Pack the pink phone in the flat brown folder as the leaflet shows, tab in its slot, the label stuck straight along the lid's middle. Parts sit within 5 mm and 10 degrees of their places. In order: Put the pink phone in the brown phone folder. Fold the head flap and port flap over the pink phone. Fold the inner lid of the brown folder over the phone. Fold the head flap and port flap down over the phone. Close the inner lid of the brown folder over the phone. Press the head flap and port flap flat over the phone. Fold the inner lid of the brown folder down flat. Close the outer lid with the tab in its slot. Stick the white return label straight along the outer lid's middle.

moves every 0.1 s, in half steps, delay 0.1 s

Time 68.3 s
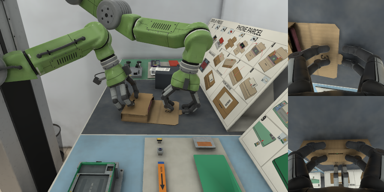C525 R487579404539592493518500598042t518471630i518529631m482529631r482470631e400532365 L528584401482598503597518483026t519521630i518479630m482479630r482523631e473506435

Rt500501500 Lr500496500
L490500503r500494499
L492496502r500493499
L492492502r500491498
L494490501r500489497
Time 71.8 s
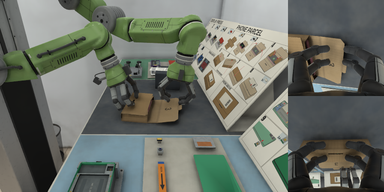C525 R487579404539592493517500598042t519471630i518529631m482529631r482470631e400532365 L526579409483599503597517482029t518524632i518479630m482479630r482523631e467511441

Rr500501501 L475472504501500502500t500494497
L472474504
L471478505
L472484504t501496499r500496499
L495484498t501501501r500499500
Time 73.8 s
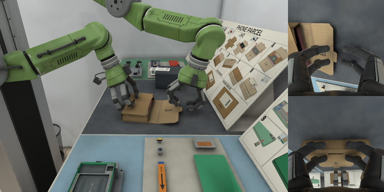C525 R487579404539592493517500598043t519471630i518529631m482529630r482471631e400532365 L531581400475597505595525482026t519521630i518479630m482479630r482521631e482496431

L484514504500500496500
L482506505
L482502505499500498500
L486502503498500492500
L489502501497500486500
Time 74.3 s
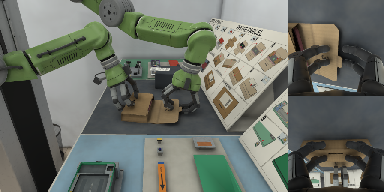C525 R487579404539592493517500598043t519471630i518529631m482529630r482471631e400532365 L528584401478598505596522482026t519521630i518479630m482479630r482521631e476504434

L492504502497500481500
Ri500501500 L495504503497500479500
L495504503497500477500m500500501
L495504503496500480500r500498499
L496504502498500488500i500499501
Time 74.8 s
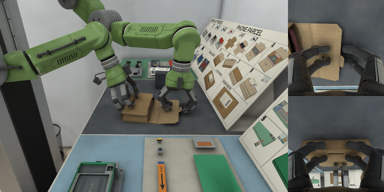C525 R487579404539592493517500598043t519471630i518529630m482529630r482471630e400532365 L527584401496600501598504482025t519521630i518480630m482480629r482523632e464514439

Li500499502r500497498
Rm500500501 Lm500498502r500496498
Li500498502
Lm500497502r500496497
Li500498502r500496497
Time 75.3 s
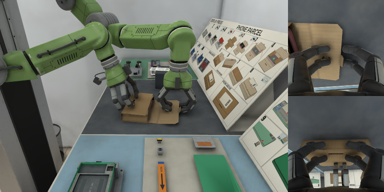C525 R487579404539592493517500598043t519471630i518529630m482529630r482471630e400532365 L527584401499600501598501482025t519521630i518480630m482480630r482523632e461516440

Ri500500501 Lm500497503r500496497
Lm500496503r500496498
Li500497502r500496498
hold
hold
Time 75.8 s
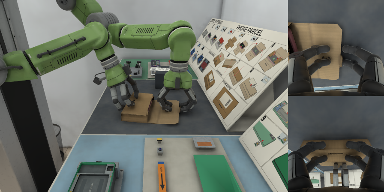C525 R487579404539592493517500598043t519471630i518529631m482529630r482471630e400532365 L527584401499600501598501482026t519521630i518479631m482480630r482521630e461516440

hold
Lm500496502
L496504502499500498500
L496504502498500492500
L494502501497500486500m500496502
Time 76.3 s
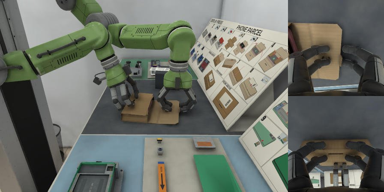C525 R487579404539592493517500598043t519471630i518529631m482529630r482471630e400532365 L527584401500600500598500482026t519521630i518479631m482479631r482521630e461516440

L492502502497500481500
L492500502497500481500
L490500503497500486500
L488502502
L486504503502502504500
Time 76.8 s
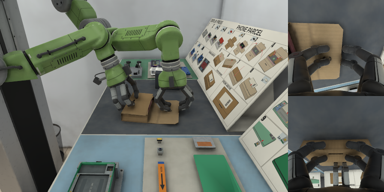C525 R487579404539592493517500598043t519471630i518529631m482529631r482471631e400532365 L526583401514599497597486482026t519521630i518478631m482478631r482521630e453521444

L484504504503500514500
L484504504504500525500i500499500
L484502504506500531500i500501499m500501499r500496499
L489500501507500533500i500502499m500503499
L494496501506500528500m500503498
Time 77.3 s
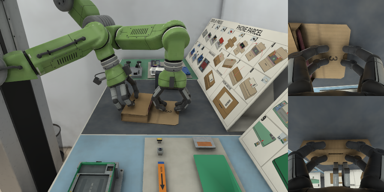C525 R487579404539592493517500598043t519471630i518529631m482529631r482471631e400532365 L522584402497600501598504482027t519521630i518477631m482476632r482519629e457518442

L500484500503500519500m500502499r500500501
L504470500500500509500r500501501
L511460499r500502502
L512460498501500502500
Rm500501501 L511472499r500502501
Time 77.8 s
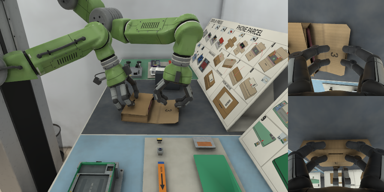C525 R487579404539592493517500598043t519471630i518529631m482529631r482471631e400532365 L523578402485599503597515482026t519521630i518479631m482478631r482519630e465512438

hold
hold
hold
hold
hold
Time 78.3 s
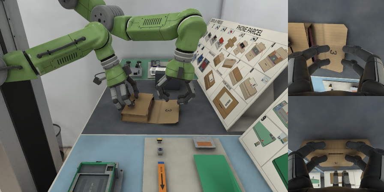C525 R487579404539592493517500598043t519471630i518529631m482529631r482471631e400532365 L524575401484599503597516482026t519521630i518479631m482479631r482521631e467510438

Le502492499
Re500496500 Le502482499
Re500500500 Le502474499
Re500506500 Le502476499
Re500506500 L498498501498508501500t500503501i500497500m500497500r500504500e502476499
Re500506500 L494494501494532501500t500509501i500492500m500492500r500509500e498482501
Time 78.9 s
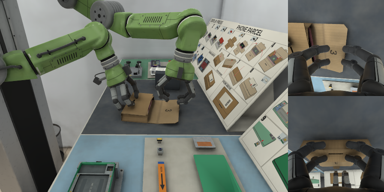C525 R487579404539592493517500598043t519471630i518529631m482529631r482471631e400532365 L524575401484599504597516482026t519521630i518479631m482479631r482521631e467506437

L489490504490556503500t500513503i500486504m500486504r500514504
L484490504489570504500t500514508i500486510m500486510r500514510
L484490504489574504500t500518514i500486513m500486513r500514513
L487492505489572504500t500513512i500491510m500492510
L487494505489572504500i500492506m500492506r500508506
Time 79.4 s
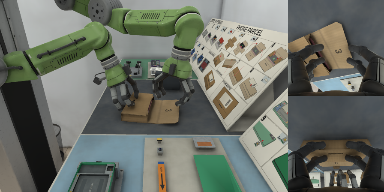C525 R487579404539592493517500598043t519471630i518529631m482529631r482471631e400533365 L521574402484599503578515439060t519539639i518462640m482462640r482538640e465503438

L485500506487572505500m500495503r500505503
L484502504487574505500
L484508504487572505500m500499501
L486510503489572504500
L483512507489566504500
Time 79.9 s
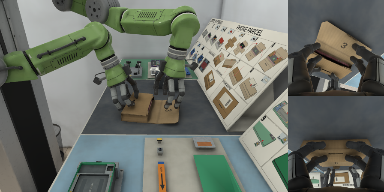C525 R487579404539592493517500598043t519471630i518529631m482529631r482471631e400533365 L518574403482598503525508404076t519546646i518454646m482454646r482547646e463502439

L482514505490558503500
L482520505492540502500
L480526504496522502500
L480518504
Ri500499500 L482508505
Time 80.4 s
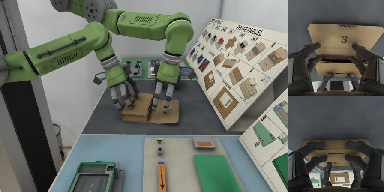C525 R487579404539592493517500598043t519471630i518529631m482529631r482471631e400533365 L513578404481598504482501402076t519546646i518454646m482454647r482547646e460503441

L491502509
L497502515
L497502520
L498500522m500496500
Rr500500501 L499500519
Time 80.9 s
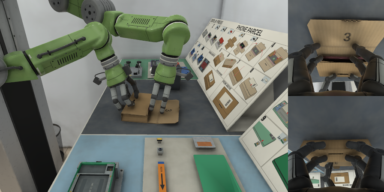C525 R487579404539592493517500598043t519471630i518529631m482529631r482471630e400533365 L512579407481598504481501402076t519546646i518454646m482459646r482547646e458504443

L500500513m500493500
L504500507m500492500
L508500493m500493500
L505498468m500499500
L494498444m500502500
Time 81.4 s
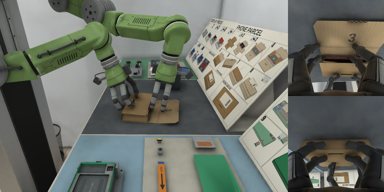C525 R487579404539592493517500599042t519471630i518529631m482529630r482471631e400533365 L513579409481598504482501402076t519546646i518454646m482451647r482547646e459504443

L489500433
L485502440
L484502466
L483502486
Re500502500 L488502491t500501501e493494499
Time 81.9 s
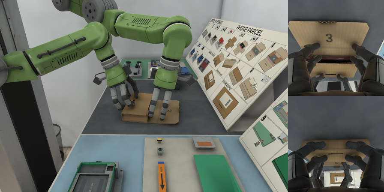C525 R487579404539592493517500599043t519471630i518529631m482529630r482471630e400533365 L511579395481598505482501402076t519546646i518454646m482453647r482547646e461503436

L491502487e501490493
Rm500502502r500500502 L490502482e501488490
Re500500500 L490502482r500505500e501488490
L493500483r500507500
Ri500501500 L495500487
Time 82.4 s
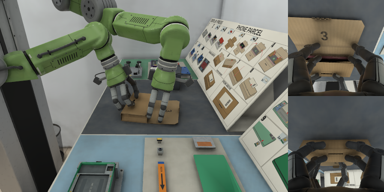C525 R487579404539592493518500598042t519471630i518529631m482529630r482471630e400533365 L509579392481598504482501402076t519545647i518454646m482453647r482542646e461501434

Rt499500500 L502500492r500508500
L514496504
L532484526r500500501
L539474543r500498500
L539474543r500497500e517496518
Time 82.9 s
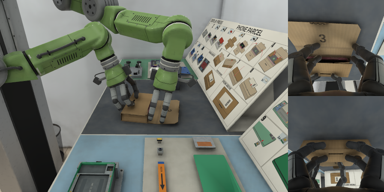C525 R487579404539592493518500598043t518471630i518530631m482530631r482472631e400533365 L512578392481598505482501402077t519547647i518454646m482453647r482549647e463499433

Rt500500501e500500500 L532482530e516502512
Rr500499501 L519492515
hold
Rr500498501 L498500501
Rm500501501
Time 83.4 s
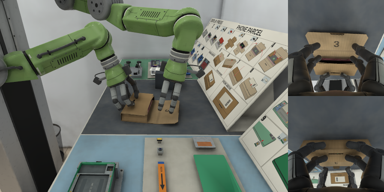C525 R487579404539592493518500598043t518471630i518530631m482529631r482472631e400533365 L519574398481598504482501402077t519547647i518454646m482453647r482547647e466498436

hold
Le496514502
Re500500500 Le495528503
Re500496500 Le495536503
Re497492499 Le496530502
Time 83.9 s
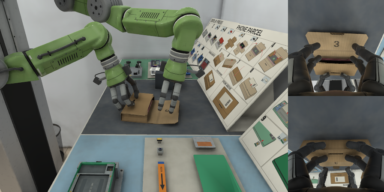C525 R487579404539592493518500598043t518471631i518530631m482529631r482471631e400533365 L519574398481598504482501402077t519547647i518454646m482453647r482547647e466503436

Rt501501501e499498498 L498502501e496530502
Rr500498501 L498504501498500496500t500505499i500495500m500495500r500505500e491528505
Rm500502501e500502500 L494514501496500489500t500511499i500489500m500490500r500511500e473536513
L486522503495500482500t500515499i500484500m500485500r500516500
L478522505496500480500t500512500m500488500r500512500
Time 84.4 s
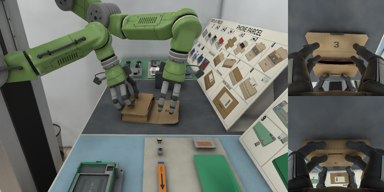C525 R487579404539592493518500598042t519472631i518530631m482529630r482471630e400533365 L518576398486599503482500402091t519554646i518447647m482447647r482553647e460511439

Rr500498502 L476520506497500481500i500493500
Rt500499500 L480516504497500486500
L485512501497500490500
Rt499499499 L491508500499500494500
R497506499 L494506501500500496500
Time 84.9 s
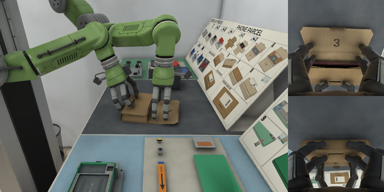C525 R487579404539592493518500598042t519471631i518530631m482529630r482471630e400533365 L514580399498600500482499402110t519563646i518437646m482438647r482562647e452517443

R495500498500500500500
R495494498501500497500m500502502
R491488500506496494500r500497502
R488482502511494494500
R482480501511494496500m500499499r500498501
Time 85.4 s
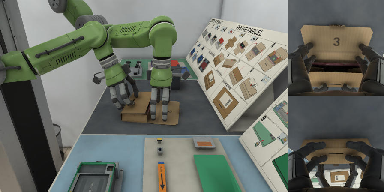C525 R487578404541591495517498599043t518471630i518530631m482531632r482470631e398533364 L514581399500600500482500402110t519563646i518437646m482438647r482562647e450518443

R479480503512494498500
R475484504514494497500m500498499r500499500 Li500501501
R473488505512494498500 Lr500501500
R471492505509496500500
R475494504506498499500r500500499 L498492501499500503500
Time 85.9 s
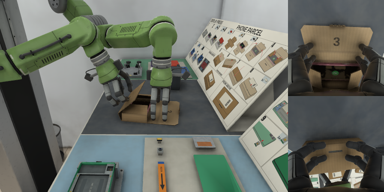C525 R481573405544590508511486598043t518471630i518530631m482529631r482469632e390531359 L514581399501600500482500402110t519563646i518437647m482437647r482563647e450518443

R486498503r500501499 L498470501501500511500
L498446501502500517500
L494432501503500519500i500500499
Rr500501500 L484436504503500519500r500499500
L472450506501500515500
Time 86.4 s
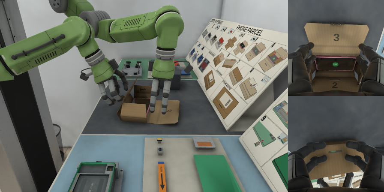C525 R478573406544589510511484598043t518471630i518530631m482529631r482470630e388531357 L512570399490599502482500402109t519563646i518438647m482437647r482563647e455512441

Rr500501500 L461472508502500512500
L459496509503500510500
L467514507503500510500
L480528504
L489534501
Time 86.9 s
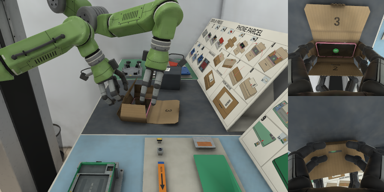C525 R478573406544589510511484598043t518471630i518530631m482529631r482471630e388531357 L504567401481598504482500402110t519563646i518437646m482437647r482562647e452511442

L496534500
L498532501
L498526501
L498522501
L498514501
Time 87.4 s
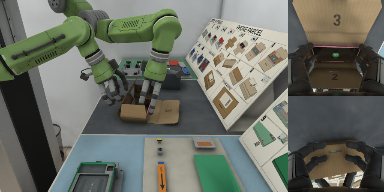C525 R478573406544589510511484598043t518471630i518530631m482529631r482471630e388531357 L503575401480598504482500402110t519563646i518437646m482437647r482562647e452514442

hold
L500494500500500504500
L500488500501500506500
L500490500500500504500
hold
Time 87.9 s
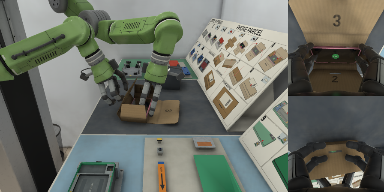C525 R478573406544589510511484598043t518471630i518530631m482529631r482471630e388531357 L503576401477597504482500402110t519563646i518437646m482437647r482562647e454513442

hold
hold
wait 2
L496500502
hold
hold
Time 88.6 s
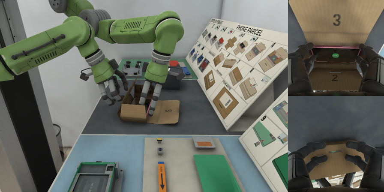C525 R478573406544589510511484598043t518471630i518530631m482529631r482471630e388531357 L503576401477597504482500402110t519563646i518437646m482437647r482562647e454513442

hold
L503470501
L504442500
L507422501500500496500
L503424501499500494500
L500448500
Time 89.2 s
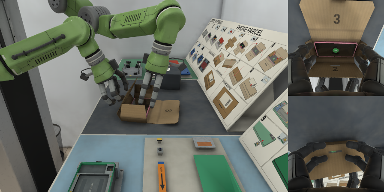C525 R478573406544589510511484598043t518471630i518530631m482529631r482471630e388531357 L504564401479598504482500402110t519563646i518437646m482437647r482562647e453508442

L500480500
hold
hold
hold
hold
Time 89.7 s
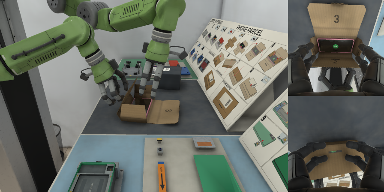C525 R478573406544589510511484598043t518471630i518530631m482529631r482471630e388531357 L505560401480598503482500402110t519563646i518437646m482437647r482562647e454507442

Lt500501500i500498500m500498500r500502500
Lt500511497i500489498m500488497r500512497
Lt500522492i500475492m500475491r500526491
Lt500530486i500466485m500466485r500534485
Lt500527484i500471484m500471484r500529484
Lt500516489
